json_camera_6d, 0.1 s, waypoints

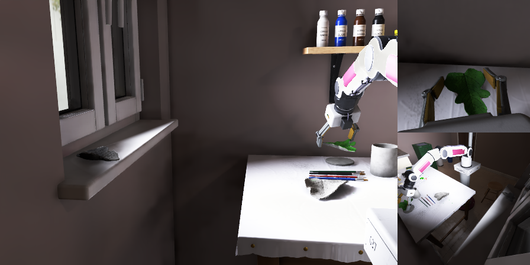R 507 28 1410, 12 61 78, 98 -19 0, 107. Camera 385, -2 -98 -19
{"arm": {"position": [0.507, 0.028, 1.410], "rotation": [-0.145, -0.767, 0.625, 0.983, -0.186, -0.001], "gripper": 0.107}}

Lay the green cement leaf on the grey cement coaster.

{"arm": {"position": [0.514, 0.055, 1.428], "rotation": [-0.201, -0.767, 0.610, 0.977, -0.199, 0.072], "gripper": 0.094}}
